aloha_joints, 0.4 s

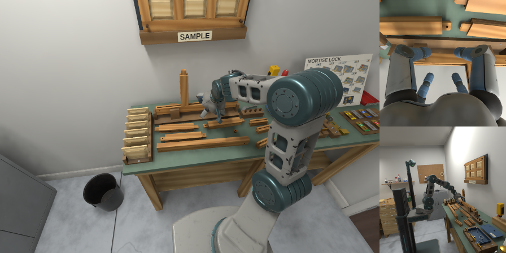R joints 51 -68 10 117 9 20 -36, 628 -39 90, 55 1 -83, 57 73 39, 77, tips 0 -48 157, 48 0 158, 0 48 157, -48 0 158. Torso joints 556. Base. Head -9 49. Camera 17 152 655, 65 -10 -75, -15 -99 0
[0.883, -1.184, 0.169, 2.044, 0.162, 0.357, -0.622, 0.48, 0.000, -0.048, 0.157, 0.048, 0.000, 0.158, 0.000, 0.048, 0.157, -0.048, 0.000, 0.158, 0.556, 0.000, 0.000, 0.000, -0.149, 0.848]

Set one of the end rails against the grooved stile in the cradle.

[0.866, -0.946, 0.328, 1.790, 0.017, 0.751, -0.764, 0.48, 0.000, -0.048, 0.157, 0.048, 0.000, 0.158, 0.000, 0.048, 0.157, -0.048, 0.000, 0.157, 0.556, 0.000, 0.000, 0.000, -0.150, 0.848]
